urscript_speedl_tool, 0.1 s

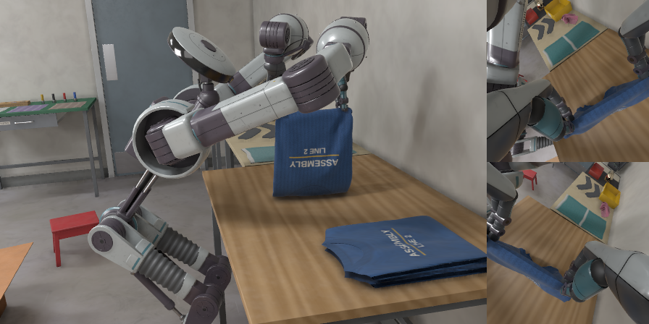R 322 289 1581, 5 92 -40, -11 40 91, 0, tips 22 44 154, 30 63 155, 9 62 155. L 114 290 1555, 5 92 -40, 12 -40 -91, 0, tips 22 -46 153, 30 -64 155, 7 -63 154. Base. Camera 608, -1 28 96, 100 5 0

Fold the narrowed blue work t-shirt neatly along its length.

speedl(in_tool([0.002, -0.150, -0.038, 0.12, 0.13, 0.37]), a=5) # right
rq_move(255) # right
set_thumb([0.000, 0.000, 0.000]) # right
set_index([0.000, 0.000, 0.000]) # right
set_middle([0.000, 0.000, 0.000]) # right
speedl(in_tool([-0.002, 0.082, -0.066, -0.18, -0.12, 0.39]), a=5) # left
rq_move(255) # left
set_thumb([0.000, 0.000, 0.000]) # left
set_index([0.000, 0.000, 0.000]) # left
set_middle([0.000, 0.000, 0.000]) # left
set_base([0.000, 0.000, 0.00])
